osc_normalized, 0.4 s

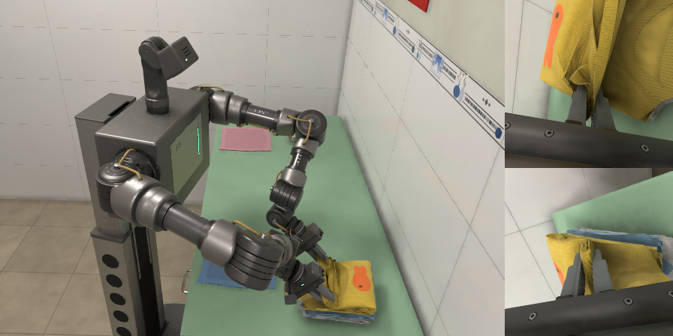R 594 -109 867, 74 15 -65, -64 -12 -76, 11. L 566 32 870, 77 -15 -62, -64 -12 -76, 8. Base. Camera 593 -1007 1838, -22 82 -53, 96 27 3

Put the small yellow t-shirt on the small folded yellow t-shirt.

[-0.003, -0.004, -0.006, 0.002, -0.005, 0.000, 0.87, -0.005, -0.003, -0.003, -0.001, -0.005, -0.001, 0.92, 0.000, 0.000, 0.000]
